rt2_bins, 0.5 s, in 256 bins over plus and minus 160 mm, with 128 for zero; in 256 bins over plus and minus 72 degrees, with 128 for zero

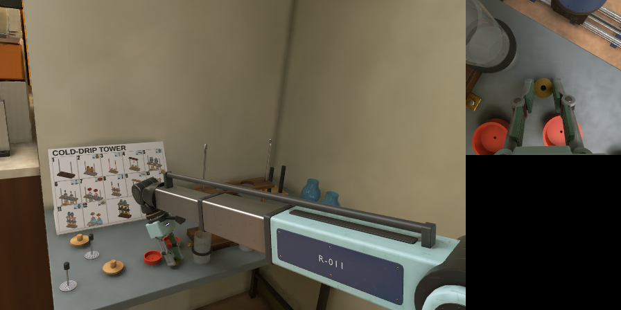R 753 127 783, -42 -26 -87, -54 84 0, 27. Camera -78 466 1433, 81 -50 -32, -50 -86 9

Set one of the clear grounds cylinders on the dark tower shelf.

0 128 128 126 128 128 128 146
